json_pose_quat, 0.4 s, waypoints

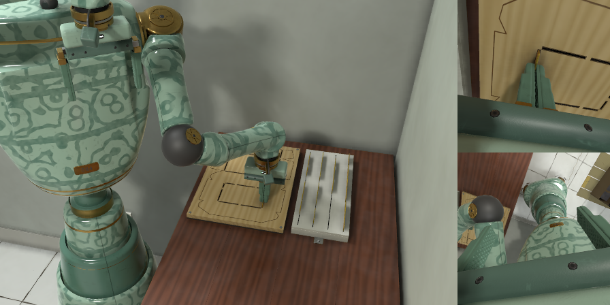R 344 55 514, 0 0 -100, 0 -100 0, 110. L 224 454 15, 0 -1 -100, -58 -82 1, 1. Base. Camera 1180 -37 961, -75 30 -59, 37 93 0
{"right": {"position": [0.344, 0.055, 0.514], "rotation": [0.001, -1.000, 0.000, -0.001], "gripper": 0.110}, "left": {"position": [0.224, 0.454, 0.015], "rotation": [0.004, 0.953, -0.302, 0.000], "gripper": 0.001}, "base": [0.000, 0.000, 0.000]}

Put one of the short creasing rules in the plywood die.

{"right": {"rotation": [0.002, -1.000, 0.000, -0.002]}, "left": {"position": [0.225, 0.456, 0.014], "rotation": [-0.002, 0.953, -0.302, 0.001], "gripper": 0.014}}
